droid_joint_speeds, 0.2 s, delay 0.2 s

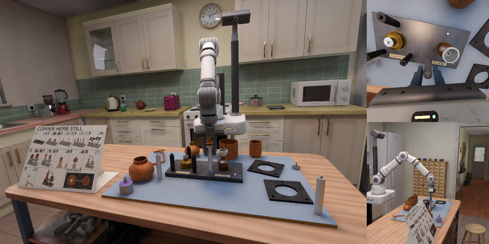R joints -7 43 89 0 48 -9, 656 73 124, 0 0 -100, -27 96 0, 25. Torso joints 583. Base. Camera 1360 196 402, -93 -30 -20, -29 95 -7

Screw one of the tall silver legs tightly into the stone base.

[0.00, 0.00, 0.00, 0.00, 0.00, -2.21, 0.77, 0.000, 0.000, 0.000, 0.00]
